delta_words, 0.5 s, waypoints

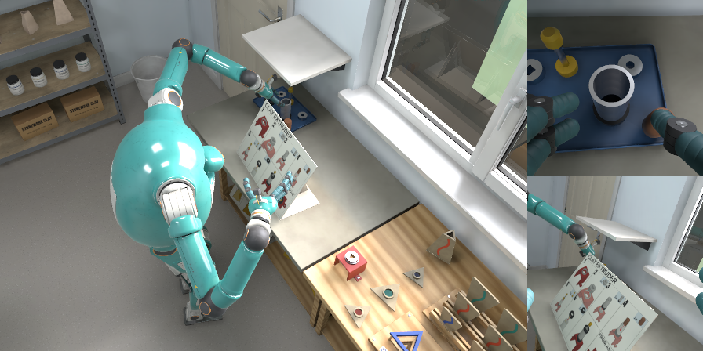R 24 1220 971, 14 7 99, 95 -29 -12, 126, tips 0 -75 146, 12 74 147, -12 74 147. L 81 1515 1678, 57 77 30, 46 1 -89, 57, tips 0 37 146, 12 -36 146, -12 -36 146. Base. Camera 1665, 1 78 63, 100 -1 0

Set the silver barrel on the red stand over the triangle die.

R right 0 L right 25 down 52 away 17 tipaway 0 close 1t500498500i500502500m500502500
